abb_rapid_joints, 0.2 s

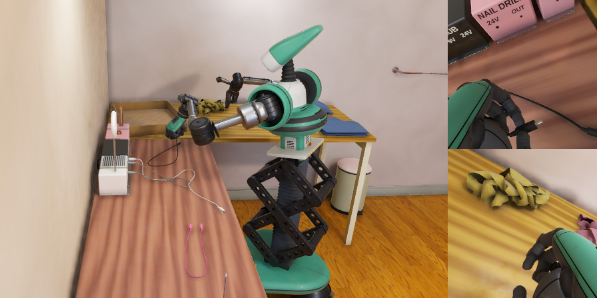R joints 70 63 -62 116 41 -99 106, 528 -311 131, 14 8 -99, 50 -86 0, 12, tips 17 28 106, 18 66 108, 6 44 74, -10 40 66, -21 39 59. L joints 69 41 -65 101 47 -96 106, 552 160 70, -5 -31 -95, -59 -75 28, 0, tips 17 -35 106, 19 -56 108, 7 -45 63, -10 -43 56, -22 -42 51. Torso joints 217. Base. Camera -614 1887 893, 42 -82 -38, -87 -48 7
T_ROB_R: MoveAbsJ [69.5,63.3,-62.0,115.8,40.5,-98.8,106.2], vmax, fine, tool0;
T_ROB_R: g_MoveTo 11.6;
T_ROB_R: Set_thumb [17.1,28.3,106.2];
T_ROB_R: Set_index [17.6,66.2,107.7];
T_ROB_R: Set_middle [6.4,43.6,74.2];
T_ROB_R: Set_ring [-9.7,40.0,66.0];
T_ROB_R: Set_little [-20.9,39.4,59.4];
T_ROB_L: MoveAbsJ [69.4,41.5,-64.9,100.5,46.9,-95.5,106.0], vmax, fine, tool0;
T_ROB_L: g_MoveTo 0.3;
T_ROB_L: Set_thumb [17.4,-35.1,105.8];
T_ROB_L: Set_index [18.6,-55.7,107.5];
T_ROB_L: Set_middle [6.6,-45.2,62.8];
T_ROB_L: Set_ring [-10.0,-43.4,55.7];
T_ROB_L: Set_little [-21.8,-41.8,50.9];
Set_torso [216.8];
Set_base [0.0,0.0,0.0];

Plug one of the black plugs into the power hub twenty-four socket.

T_ROB_R: g_MoveTo 11.3;
T_ROB_R: Set_thumb [17.1,28.2,106.2];
T_ROB_R: Set_index [16.8,65.9,107.6];
T_ROB_R: Set_middle [6.3,43.5,73.8];
T_ROB_R: Set_ring [-9.8,40.0,65.8];
T_ROB_R: Set_little [-21.2,39.5,58.7];
T_ROB_L: MoveAbsJ [68.6,42.8,-62.6,97.5,50.0,-96.6,112.1], vmax, fine, tool0;
T_ROB_L: g_MoveTo 0.0;
T_ROB_L: Set_thumb [18.4,-43.6,101.9];
T_ROB_L: Set_index [19.8,-47.8,103.4];
T_ROB_L: Set_ring [-10.1,-43.7,55.5];
T_ROB_L: Set_little [-21.4,-41.8,50.9];
Set_base [0.0,0.1,0.0];
